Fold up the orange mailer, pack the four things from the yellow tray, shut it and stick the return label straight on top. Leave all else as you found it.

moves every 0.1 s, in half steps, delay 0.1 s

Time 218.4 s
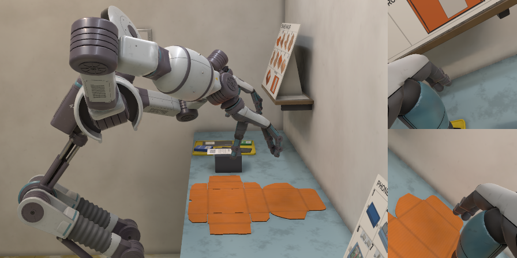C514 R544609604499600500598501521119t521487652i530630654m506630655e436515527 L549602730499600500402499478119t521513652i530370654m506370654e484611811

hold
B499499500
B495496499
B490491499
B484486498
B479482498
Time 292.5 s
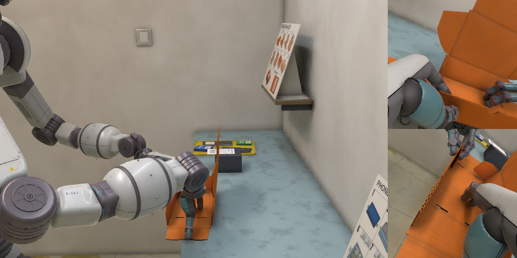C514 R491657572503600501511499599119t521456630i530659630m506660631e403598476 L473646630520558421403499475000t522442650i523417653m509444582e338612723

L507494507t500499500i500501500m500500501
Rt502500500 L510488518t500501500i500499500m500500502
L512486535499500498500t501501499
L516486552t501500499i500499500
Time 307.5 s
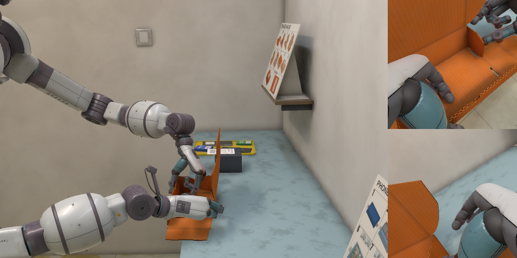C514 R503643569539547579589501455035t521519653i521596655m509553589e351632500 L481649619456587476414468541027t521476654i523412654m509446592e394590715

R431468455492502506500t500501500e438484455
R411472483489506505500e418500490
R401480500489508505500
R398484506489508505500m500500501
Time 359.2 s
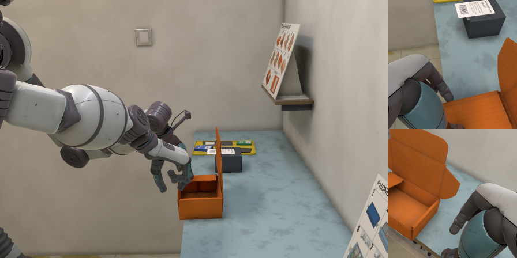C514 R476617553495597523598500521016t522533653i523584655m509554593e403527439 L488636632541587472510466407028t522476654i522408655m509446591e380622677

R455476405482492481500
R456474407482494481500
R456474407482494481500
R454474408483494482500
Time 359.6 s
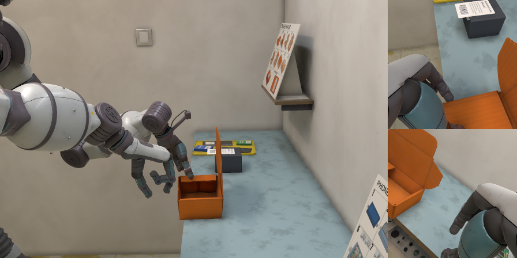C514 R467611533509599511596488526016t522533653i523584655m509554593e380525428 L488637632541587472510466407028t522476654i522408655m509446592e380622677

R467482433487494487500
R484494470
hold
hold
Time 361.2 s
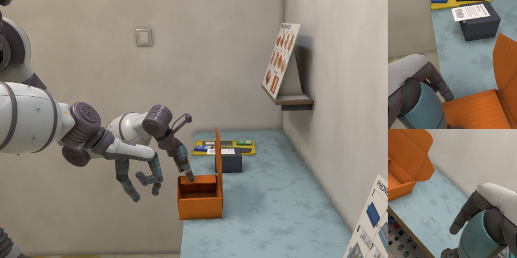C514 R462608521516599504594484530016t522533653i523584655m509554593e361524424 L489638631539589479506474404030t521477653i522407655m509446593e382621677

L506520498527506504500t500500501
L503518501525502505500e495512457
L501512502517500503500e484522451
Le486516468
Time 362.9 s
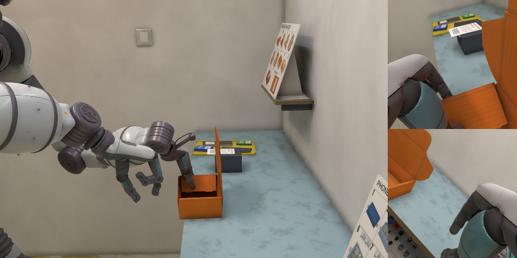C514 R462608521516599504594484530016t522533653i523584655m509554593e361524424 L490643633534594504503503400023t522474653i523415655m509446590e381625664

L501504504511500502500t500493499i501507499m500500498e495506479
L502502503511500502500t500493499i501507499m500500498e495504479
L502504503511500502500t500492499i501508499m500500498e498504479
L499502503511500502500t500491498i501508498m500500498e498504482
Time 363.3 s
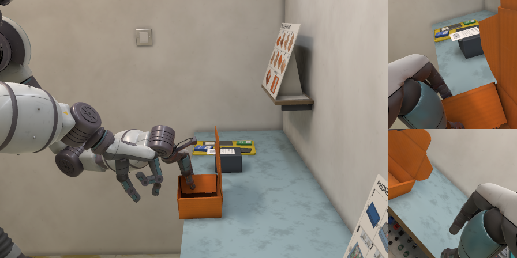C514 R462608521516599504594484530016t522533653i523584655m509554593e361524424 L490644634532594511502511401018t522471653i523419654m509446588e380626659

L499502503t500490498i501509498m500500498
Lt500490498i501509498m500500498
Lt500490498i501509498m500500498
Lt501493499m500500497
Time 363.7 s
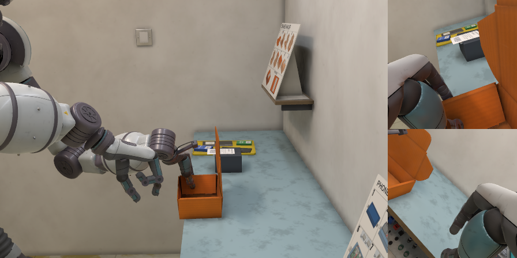C514 R462608521516599504594484530016t522533653i523584655m509554593e361524424 L490644635531594516502516401011t522466652i524423654m509446585e380626657

Lt501493499m500500496
Lt501493499i501506499
Li501506499m500499497
L500502500496500501500t501493499i501507499
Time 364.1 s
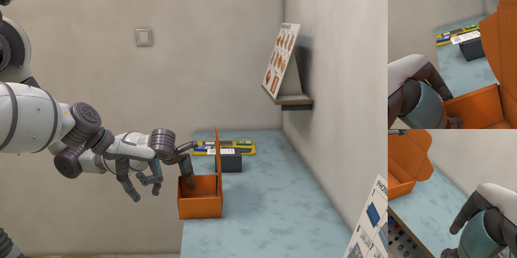C514 R462608521516599504594484530016t522533653i523584655m509554593e361524424 L490644635531594516502516401007t522463652i524426653m509446581e380626657

L499502503487500499500t501492498
L499504503480500499500i501508498m500499499
L499504503478500500500t501492498
L501504502484500501500
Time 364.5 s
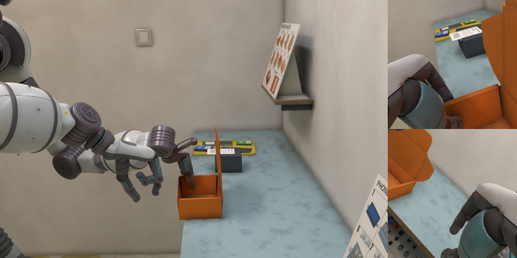C514 R462608521516599504594484530016t522533653i523584655m509554593e361524424 L490644635531595508503508400005t522462652i524427654m509444579e378627656

L501504502493500500500t501490498i502510497
Lt501487497i502512496
Lt501485496i502514495
Lt502482495i503517494
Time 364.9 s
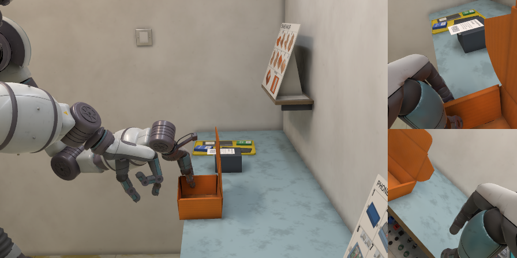C514 R462608521516599504594484530016t522533653i523584655m509554593e361524424 L490645635531595502503501400005t522461653i525428654m509444579e377628656

L500502500496500501500t502479493i503520492
L501502502490500500500
L501502502487500499500t503479493i504520492
L499502503484500498500t502481494i503518494
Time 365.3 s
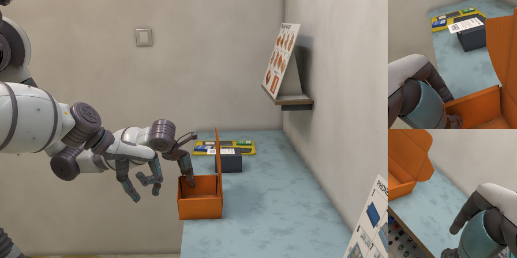C514 R462608521516599504594484530016t522533653i523584655m509554593e361524424 L490645635531595498503497400003t522460652i524429653m509444579e376628656

Lt503479493i504520493
L501502502494500499500i503519493
Lt503478493
hold
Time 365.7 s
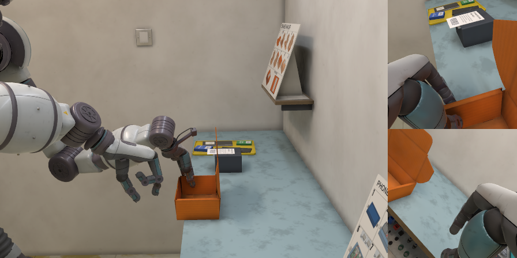C514 R462608521516599504594484530016t522533653i523584655m509554593e361524424 L490645635532594491503490401003t523460653i526431653m509444579e375629655

hold
hold
hold
L501502502494500502500
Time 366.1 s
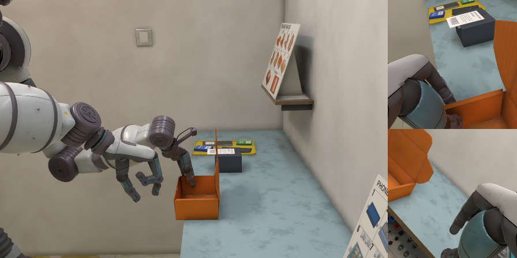C514 R462608521516599504594484530016t522533653i523584655m509554593e361524424 L490645635532594491503490401002t522460653i526431653m509444579e375629655

L501502504488500501500
L501502504486500500500
L499502503486500500500t504485495i501511496
Lt504488496i500508497
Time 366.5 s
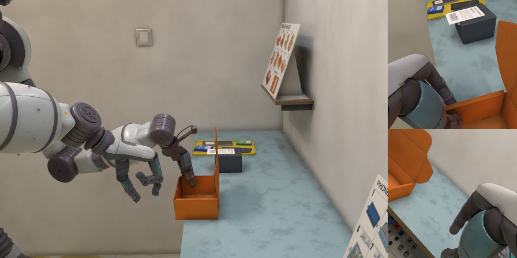C514 R462608521516599504594484530016t522533653i523584655m509554593e361524424 L490645636532594485503483401001t522459653i526431653m509444579e374629655

Lt503492498i499503499m500500499
L500500500t503489497i500505498
Lt504486496i501507497
L500502500503500501500t504484495i501510496m500500501
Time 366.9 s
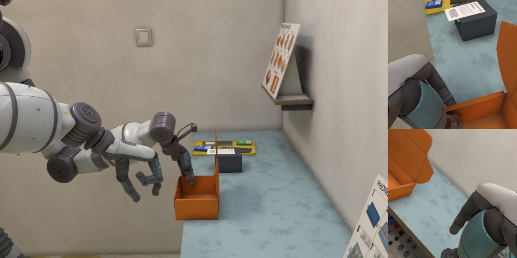C514 R462608521516599504594484530016t522533653i523584655m509554593e361524424 L490645636532593482503480402002t522460653i525431653m509444578e373630654

L501504497513500501500t504491497i500504499m499500500e507496510
L501508494523500501500t503495499i500500501
L501510494530500501500i500501500
L501514494532500500500t502494499i500503499m501500500
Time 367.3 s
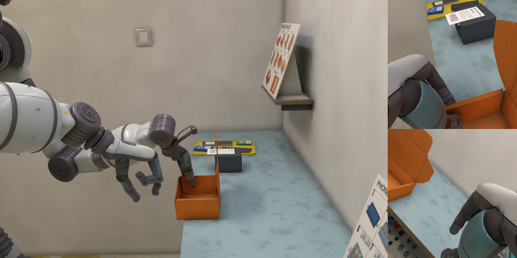C514 R462608521516599504594483530016t522533653i523584655m509554593e361524424 L490645635532594489503488401002t523459652i525430654m508444578e375629655

L501514494532500500500t501493498i501505498
L501516494533500502500t501492498i501506498
L501520494533500502500t501491498
L501522494530500501500t500491498i501506498e517490503
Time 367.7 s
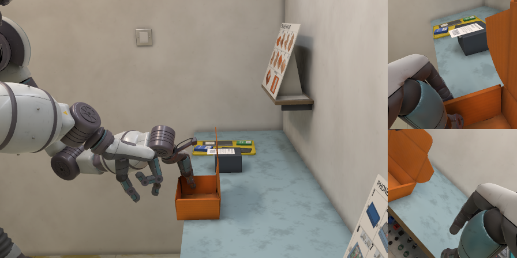C514 R462608521516599504594483530016t522533653i523584655m509554593e361524424 L490646635532594510502510401003t525460652i525430654m509443578e378627656

L502522496520500501500t497491498i501507498
L503522501
hold
L503522501503498501500t496492498
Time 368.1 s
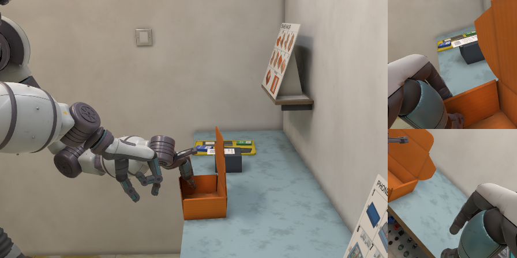C514 R462608521516599504594483530016t522533653i523584655m509554593e361523424 L490646635531592522502523403003t526459652i524429654m509442577e380626656

L503522501501498502500
L502516503491498501500
L502512506477498501500
L501506509470498501500
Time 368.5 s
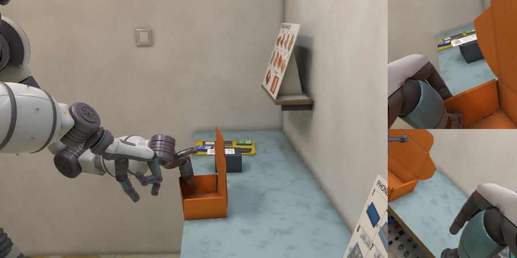C514 R462608521516599504594483530016t522533653i523584655m509554593e361523424 L490646635531593520502520402002t526458652i524429654m509442577e380626656

L501502509470498501500
L501500504480498499500
hold
Lt499490497i502509497
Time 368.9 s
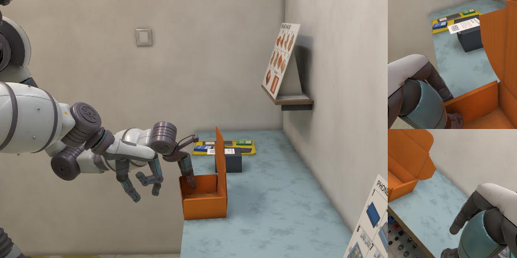C514 R462608521516599504594484530016t522533653i523584655m509554593e361524424 L490646635530595501503501400002t525459653i524429654m509444578e377628655

Lt499492498i501507498
Lt499491498i501508498
Lt499490497i501509497
Lt499496499i501504499
L501500502500502500500t499497499i500502499m499501502
L499498503
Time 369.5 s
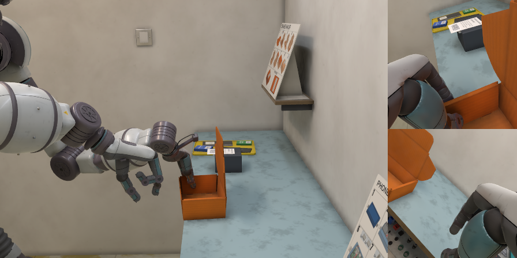C514 R462608521516599504594483530016t522533653i523584655m509554593e361523424 L490646635530595501503500400002t524459653i524429654m509444578e377628655

Lm500501503
L500498500499500498500
hold
hold
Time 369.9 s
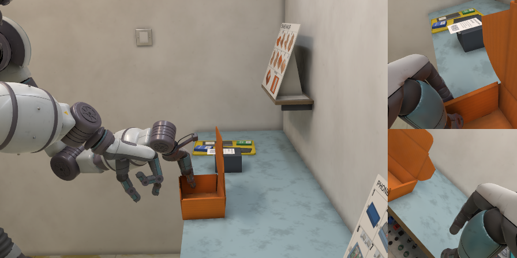C514 R462608521516599504594484530016t522533653i523584655m509554593e361523424 L490645635531595501502500400002t524459653i524428654m509445581e376628655

Lt500495499i501505499
Lt500494499i501506499m500499499
L500500500497500499500t501493498i501507498
L498498501492500498500t500496499i500503499
L499498503487500499500
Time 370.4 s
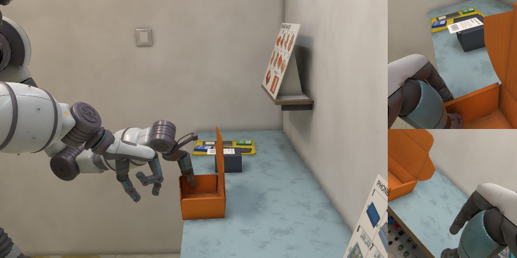C514 R462608521516599504594484530016t522533653i523584655m509554593e361523424 L490645635531595499503499400002t524459653i524429654m509444580e376628655

L499500503486500500500m500501501e495504506
L499498503490500500500
L499500503494500499500
hold
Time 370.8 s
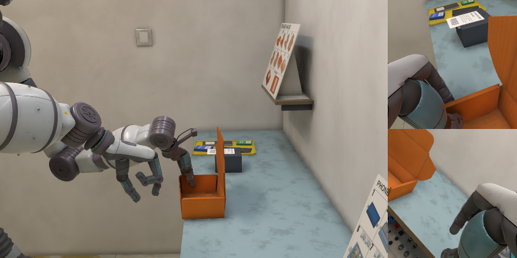C514 R462608521516599504594484530016t522533653i523584655m509554593e361524424 L490645636532595492503491400002t524459653i524428654m509445581e375629656

hold
hold
L500500500493500500500
L500500500488500501500
L499500503486500500500
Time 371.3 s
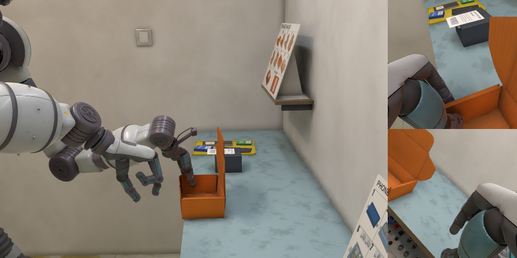C514 R462608521516599504594484530016t522533653i523584655m509554593e361524424 L490645635532594490503488401002t524459653i524428654m509445581e375629656

L498502501487502499500
L499500503492500498500
L500500500
hold
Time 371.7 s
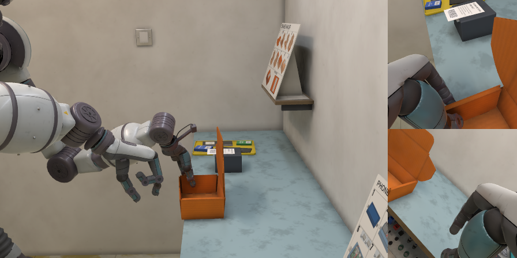C514 R462608521516599504594484530016t522533653i523584655m509554593e361524424 L490645635532593482502480402002t524459653i524428654m509445581e373630655

hold
L499500498511500502500
L499500496523500501500
L500500493528500503500i501504499
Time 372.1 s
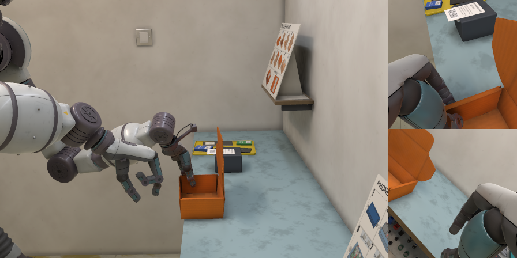C514 R462608521516599504594484530016t522533653i523584655m509554593e361524424 L490645636532594484503482402002t524459653i524428654m509445581e373629655

L500502493530500501500
L501500494529500500500i500504499
L501500494527500501500m500500501e517490508
L501500497517500500500
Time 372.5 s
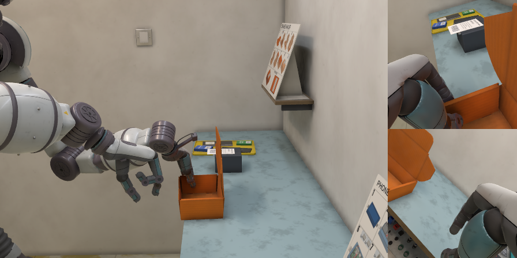C514 R462608521516599504594484530016t522533653i523584655m509554593e361524424 L490645635531595504503503400001t524458653i524428655m509445581e377628655

hold
Lt501496499i501505499
Lt501495498i501507498m500500499
L500500500498500501500t501493498i501508498m500499498
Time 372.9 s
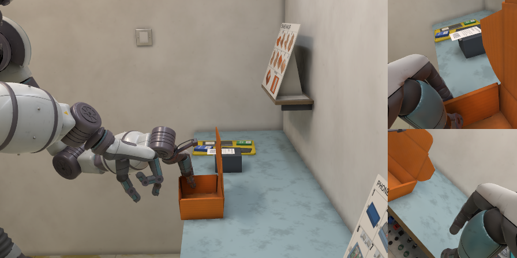C514 R462608521516599504594484530016t522533653i523584655m509554593e361524424 L490645635531594511502511401001t524458653i524428655m509445582e378627656

L499500503488500501500
L501500504478500500500t500496500i500504499
L499500506470500499500
L499498506473500499500t500496499m500501501
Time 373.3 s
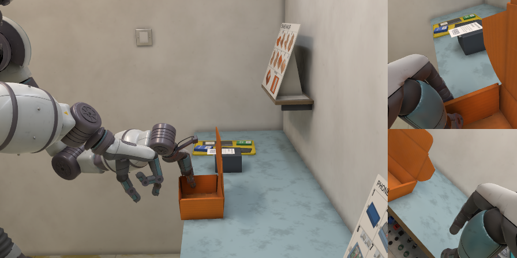C514 R462608521516599504594484530016t522533653i523584655m509554593e361524424 L490645635531595504503503400002t524459653i524429655m509444580e377628656

L498500504483500500500
hold
hold
Lt501494499i501505499m500500501
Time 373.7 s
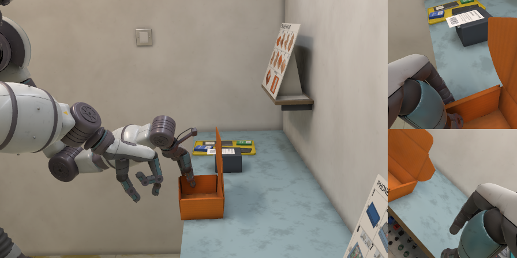C514 R462608521516599504594484530016t522533653i523584655m509554593e361524424 L490645635531595491503490401002t524459653i524429655m509445581e375629655

Lt502493498i501506498
Lt502489497i501509497
Lt502488497i501510497m500499498
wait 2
Lm500500499
L500500500497500499500
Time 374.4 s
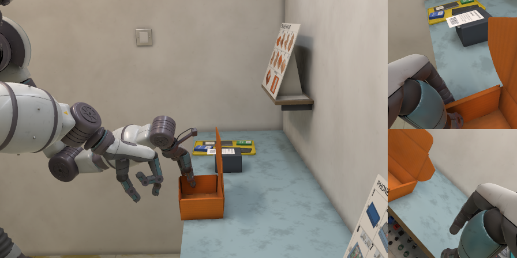C514 R462608521516599504594484530016t522533653i523584655m509554593e361524424 L490645635531595491503490401001t524458653i524429655m509444580e375629655

L503500501492500498500
L503502501484500498500e494502502
L503502501480500499500
L501502502482498498500
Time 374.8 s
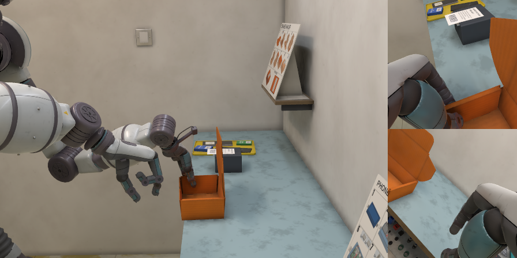C514 R462608521516599504594484530016t522533653i523584655m509554593e361524424 L490645635532594486502485401001t524458653i524430655m509444579e374629655

L500502500487500499500
Lt503488496
hold
hold
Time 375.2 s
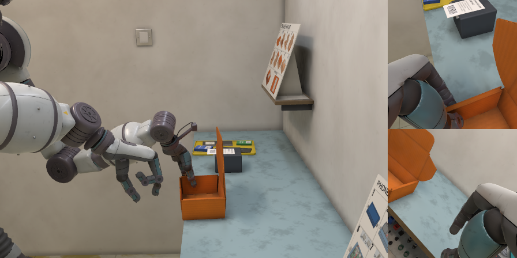C514 R462608521516599504594484530016t522533653i523584655m509554593e361524424 L491645635532592478503476403001t524459654i524430655m509444579e373630654

hold
L502504496507498500500
L502506496516498502500
L503508493520500501500t503486496
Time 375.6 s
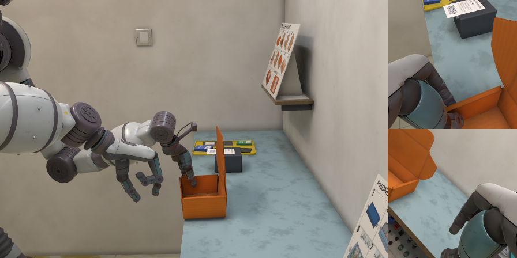C514 R462608521516599504594484530016t522533653i523584655m509554593e361523424 L491645635532592480503478403001t525459653i524430655m509444579e373630654

L501510494520500501500t503484495i502511496
L501514494520500501500t503482494i502514495
L501516494520500501500t503480493i503516494
L502516496521498503500t503478493i503519493
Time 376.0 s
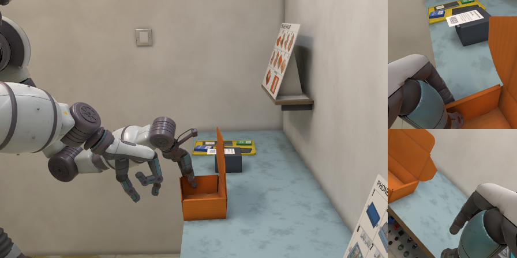C514 R462608521516599504594483530016t522533653i523584655m509554593e361523424 L491645634533594493503492400000t526457653i524430655m509444579e375629654

L502518496519498504500t503477491i504521491
hold
L503518501504500502500t498478492i504523490
Li503521491
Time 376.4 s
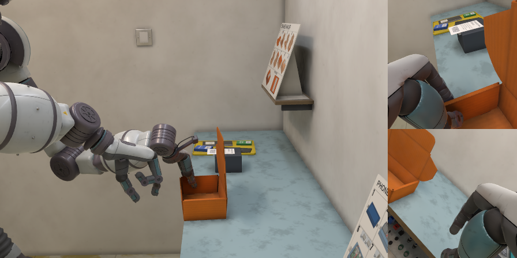C514 R462608521516599504594484530016t522533653i523584655m509554593e361524424 L491646634532595505504504400000t527454652i525431654m509444578e377628654

L501516502
hold
Lt499481493i504519492
L501518502t498484495i503516494
L501520502t498486496i502514495e500500507
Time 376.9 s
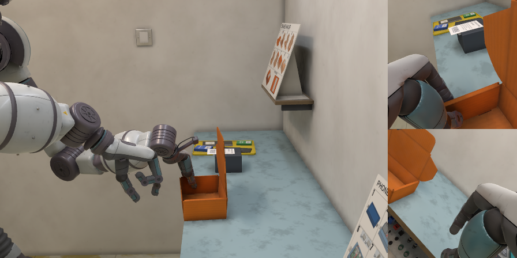C514 R462608521516599504594483530016t522533653i523584655m509554593e361523424 L491646634532595505504504400000t526455652i526432654m509444578e377628654

Lt497488496i501513495
L501522502t498489497i502512496
Lt497490497i502511496
L501522502
Lt497490497i501510497
L501522502
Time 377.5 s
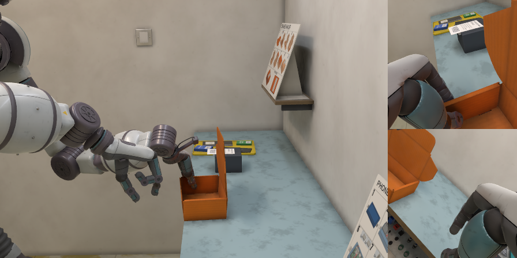C514 R462608521516599504594483530016t522533653i523584655m509554593e361524424 L491646634532595505504504400000t525456652i525431654m509444578e378627655

Lt497491497
hold
L501522502501500502500
L502522499508500502500
L502524496517498503500
L503524493519498504500
L503526491519498504500
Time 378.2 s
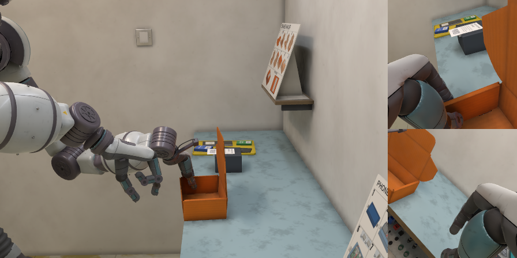C514 R462608521516599504594483530016t522533653i523584655m509554593e361524424 L491646634531594510504509400000t525457652i525432654m509443577e379627654

L505526489519498504500
L505528489521496503500
Le504500481
Li502509497
